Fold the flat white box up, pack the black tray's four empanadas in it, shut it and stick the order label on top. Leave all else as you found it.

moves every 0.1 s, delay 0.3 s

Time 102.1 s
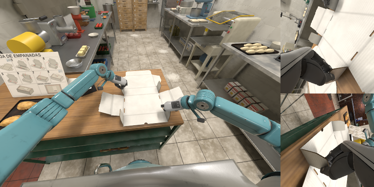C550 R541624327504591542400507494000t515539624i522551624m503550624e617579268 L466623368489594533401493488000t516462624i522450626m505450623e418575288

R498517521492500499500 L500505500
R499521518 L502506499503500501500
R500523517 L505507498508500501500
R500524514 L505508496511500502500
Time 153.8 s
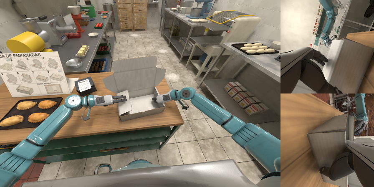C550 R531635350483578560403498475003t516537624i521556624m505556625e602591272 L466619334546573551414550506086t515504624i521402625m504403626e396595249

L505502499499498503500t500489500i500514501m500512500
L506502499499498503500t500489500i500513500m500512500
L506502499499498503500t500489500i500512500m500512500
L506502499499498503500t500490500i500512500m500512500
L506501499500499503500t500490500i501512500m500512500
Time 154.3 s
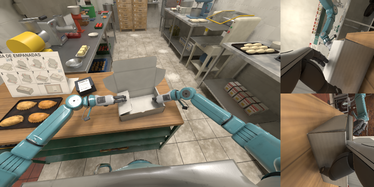C550 R531635350483578560403498475003t516537624i521556624m505556625e602591272 L467620334543574552412548504070t515495625i521410625m504412626e395595249

L506502499500499504500t500491500i501512500m500511500
L506502499499498504500t500503500i501512500m500506500
L505503499499498503500t501497499i500503499m500501499
L504505500498499503500t502494499i500502499m500500499
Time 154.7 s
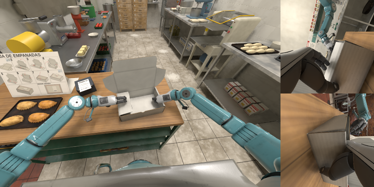C550 R531635350483578560403498475003t516537624i521556624m505556625e602591272 L469620333539576552410544502048t515486625i521420626m504426626e395594249

L502507500498499503500t502490499i500502499m500502499
L501508501498499503500
L500509501498499503500
L500509501498498503500
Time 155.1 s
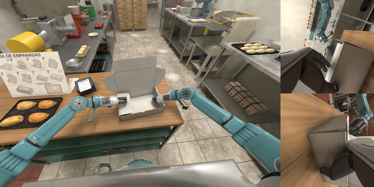C550 R531635351483578560403498475003t516537624i521556624m505556625e602591272 L470621333533579552408540499045t513487624i521424625m504430625e394594250

L500509501497498503500
L499510502497498504500t502496500i500504500
L499511502497497505500t502495500i500505500m500502500
L499510502498497506500
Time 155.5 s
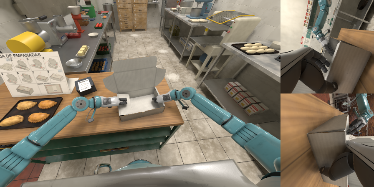C550 R531635351483578560403498475003t516537624i521556624m505556625e602591272 L470624333529581551407536495040t513483624i521424625m504432624e394593251

L499510502498497506500t501495500i500504500m500503500
L499511502498497506500t501495500i500504500m500504500
L500512502497496507500i500504499
L500513502497496508500t500494499i500505499m500505499
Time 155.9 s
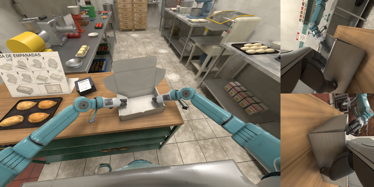C550 R531635351483578560403498475003t516537624i521556624m505556625e602591272 L469627333520585549405528491035t515480624i521428625m504433625e395593252

L500513501498496508500t500493499i500506499m500506499
L500513501498496508500t500492499
Lt500492499i500504500m500506499
Lt501491498i500504499
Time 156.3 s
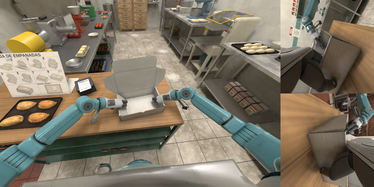C550 R531635350483578560403498475003t516537624i521556624m505556625e602591272 L468632334509588547403518485028t515477624i521432624m504436625e397595253

hold
Lt501494499i500501500m500504499
Li500502500m501506498
L498504502499501499500t501486497i500507498m501508497
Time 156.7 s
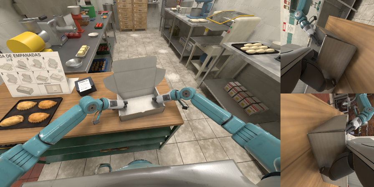C550 R531635351483578560403498475003t516537624i521556624m505556625e602591272 L468634334503589546403513482023t514475624i521435624m504438625e398595254

L495505503499501497500t501485497
L493506504499501497500t501483496i499508498m500509497
L492506504499502497500i499509498m500510497
L493506504499502496500t501484496m500511496
L492506503500502494500i500511497
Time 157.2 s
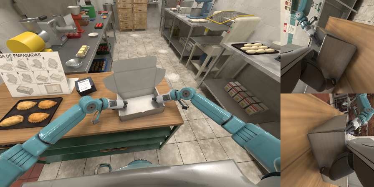C550 R531635351483578560403498475003t516537624i521556624m505556625e602591273 L467634334506589546403516483021t514473624i521436624m505438624e397595254

L492506503500502494500t501484495i500512496m501513495
L492506503500502495500t502484495i499514495m501514494
L493506503499501497500
Lt501484495i499516495m500516493
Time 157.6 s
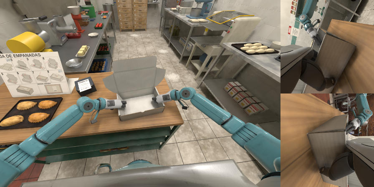C550 R530635351483578560403498475003t516537624i521556624m505556625e601591273 L467634334515588546404523487020t514471623i521434625m504437626e396594253

Lt501483495m500517493
Lt502482494i500517494
hold
Lt502481494i499519494m501518492
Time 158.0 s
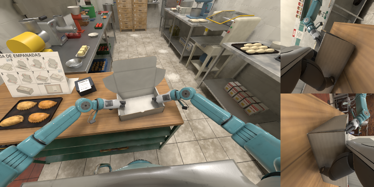C550 R530635351483578560403498475003t516537624i521556624m505556625e601591273 L466634334519587545404527488020t514469623i521434625m504436626e395594253

Lt502480493i499519493
L497507502501499503500t501486496i499514496m500513495
L499508501503497507500t500491498i499510497m500511496
L500509500504496509500t500494499i499508498m500510496
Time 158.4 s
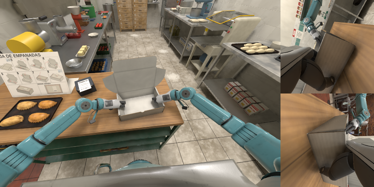C550 R530635351483578560403498475003t516537624i521556624m505556625e601591273 L466634334519587545404527488019t514469623i521434625m505436626e395594253

L502510500504495510500t500496499i500506498
L502511500504495511500t500497500i500505499m500509497
L503512499503495511500t500497500i500503499m500507498
L502511499502496508500
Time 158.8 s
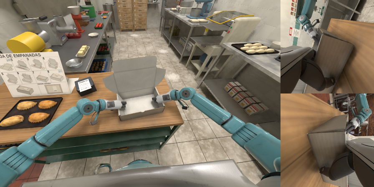C550 R530635351483578560403498475003t516537624i521556624m505556625e602591273 L467634334508585552403518485021t513471623i521435625m505437625e396595252

Lt502495499
Lt503495499i500501500
L498507500499500501500m500505499
hold
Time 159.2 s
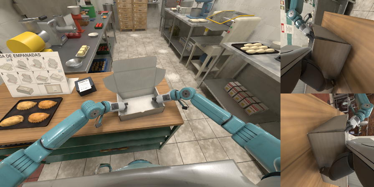C550 R530635351483578560403498475003t516537624i521556624m505556625e602591272 L468635334496583556402509480023t512475624i521435624m504438625e400598250

L498506500
L498504501496500499500t503487497i500507498m501509496
L497500501493501497500t504477493i500514495m501513494
L496499501492502496500t505472490i499517494m501515493
L495500501493502495500t504472490
L496500501493502494500t504473491i499515495
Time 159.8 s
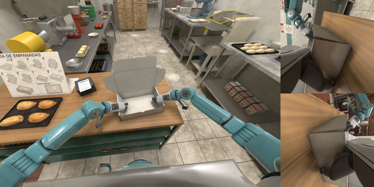C550 R530635351483578560403498475003t516537624i521556624m505556625e602591272 L468636334497584554402509481023t513474624i521435625m504438625e399597252

L497499501494502494500m500513495e493491505
Rt504528487 L498499501495502493500t504476492i500511496m500513495
L498499501496502493500
L499499501497503493500t504478492i500510496m500511496
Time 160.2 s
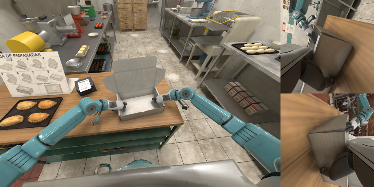C550 R531635350483578560403498475003t516537624i521556624m505556625e602591272 L466636334505589545403514482010t513468623i520442623m505443623e397594254

L499499501498502493500t504478492i500511496m500512495
L499500501498501495500t504477491i500512495
Lt504476491i499513495m500514494
hold
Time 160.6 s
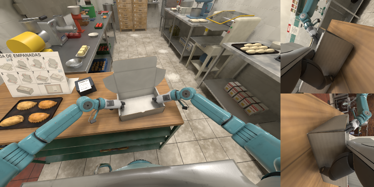C550 R531635350483578560403498475003t516538624i521556624m505556625e602591272 L466635334515590540404523485005t513465623i521446622m505446623e395593254

hold
L500500500500500499500
hold
hold
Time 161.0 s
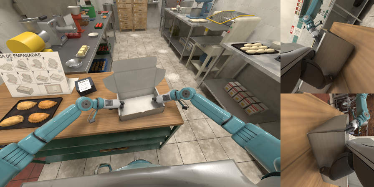C550 R531635350483578560403498475003t516538624i521556624m505556625e602591272 L466635333518590539404525485004t513466623i521446623m503447624e396593254

L500501501503500501500
L499502500507499504500
L499502498510499505500
L499503498511498506500
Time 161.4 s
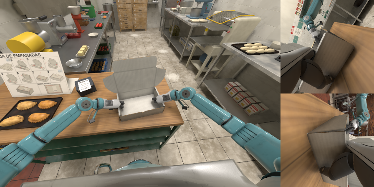C550 R531635350483578560403498475003t516538624i521556624m505556625e602591272 L466635333518590539404526486004t513466623i521447623m503447624e395593254

L499504499510498506500i499513493
L499505499509498506500
L499507499509497507500
L499510499509497508500
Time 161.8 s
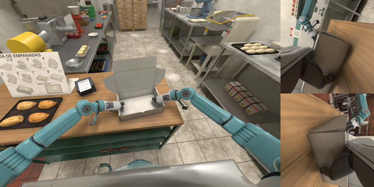C550 R530635350483578560403498475003t516538624i521556624m505556625e602591272 L466636333511585552403520487004t513465623i520446623m503447625e395594250

L499511499508498507500
Lt504474489i502512495m502510495
hold
hold
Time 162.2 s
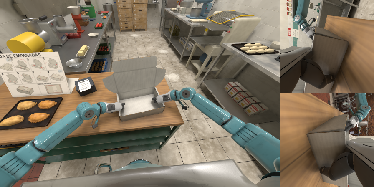C550 R531635351483577561403498475003t516538624i521556624m505556625e602592272 L466635334504581558402516486004t515465623i518446623m502446625e396596248

L499512498
Lt501478491i499510496m501510495
L500513498506498506500t501484494i499507497m501508496
L500514498505497507500t500488495i499504498m501507496
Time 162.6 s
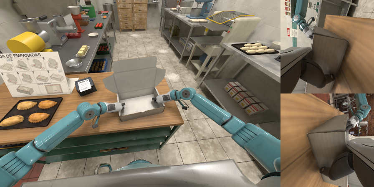C550 R531635351483578561403498475003t516538624i521556624m505556625e602591272 L465635334504581559402515485004t517464623i522445623m503445626e396596248

L501514498504496508500t500491497i499503499m501506497
L500515498504496508500t500493498i499502499m501505497
Lt500494498i499501499
Lt501494498i500499500
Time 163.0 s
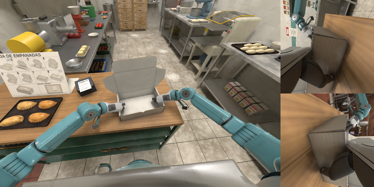C550 R531635351483578561403498475003t516538624i521556624m505556625e602591273 L465635334500581559402513483005t516464623i522444624m504444626e398597248

Lt501495499m500504498
L499513499t500496499
R501507500t502519493i499490496m500494497 L499512499t500497499m500503499
R501502500t500505498i500498499m500499499 L498507499t500499500m500501500
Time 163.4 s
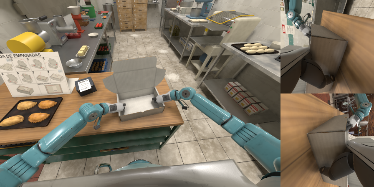C550 R530635351483578560403498475003t516538624i521556624m505556625e602592273 L465636334495580560402509480006t515465623i521444624m504445626e399599247

R501495500t500499500i500501500m500501500 L498501499t500501500i500499500m500499500
R501487500501499501500t500499500i500501500m500501500 L499496499i500498500m500499500
R501476501500497503500t500498500i500501500m500502500 L499488499503501501500t500502500i500498500m500498499
R502465501496495505500t500498500i500502500m500502500 L499477500501502498500t500503500i500497500m500498499
R502456501494494507500t500492500i500508500m500507500 L499466501500502496500t500507500i500492500m501491499
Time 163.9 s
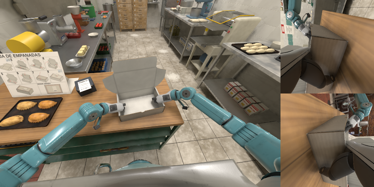C550 R530634350483578560403498475007t516536624i521558625m505558625e603590272 L465635333494580560402507481008t515466624i521443624m504443626e399599246

R502453498492493508500t499487500i500516500m500514499 L499459500499503495500t500513500i500485501m501486499
R501457491490497507500t499484500i500518500m500515500 L497455498497503494500t500514501i500484502m500486500
R500467478485510504500i500511500m500512500 L495458492493500493500i500489501m500488500
R499476467480522501500i500504501 L491464484488494492500
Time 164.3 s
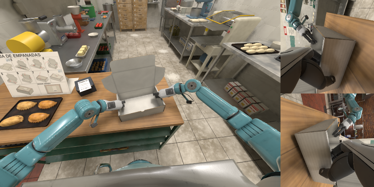C550 R531618350473580554406489468016t516531624i521562625m505563625e605585276 L465624333498580561402511483019t515471624i521437624m504438625e395594249

R499482459477528500500 L486472472481486492500
R499484456476529500500 L482478465475480492500
R500486455476530500500 L480482462473478492500
R500486458477528500500 L480484464474479492500
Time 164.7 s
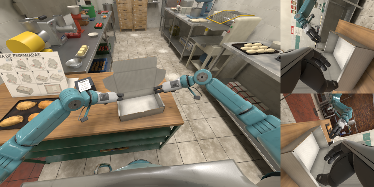C550 R531605339478589539403480490044t515518624i521577625m505577625e613579273 L462607328505587550405519477044t515483625i521423625m504424625e389588250

R500488464480524500500 L484487470479483493500e489491490
R500492473485518500500 L488491479484488495500
R500496486492510500500 L494496489491494498500
hold
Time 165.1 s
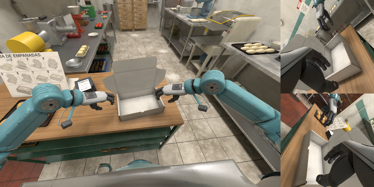C550 R532599320490598514408485536044t515517624i521576626m505577625e618576269 L454600311506598517419515443045t515483625i521423625m504423625e383584245

hold
hold
hold
hold
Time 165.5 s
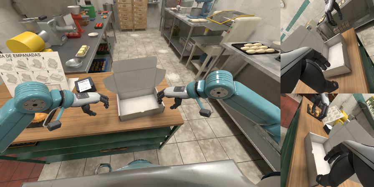C550 R532597314491599506414490549044t515517624i521576626m505577625e618575269 L452598306508599507424510436045t515483625i521423625m504423625e382583245

R500501499
hold
hold
hold
B500501500
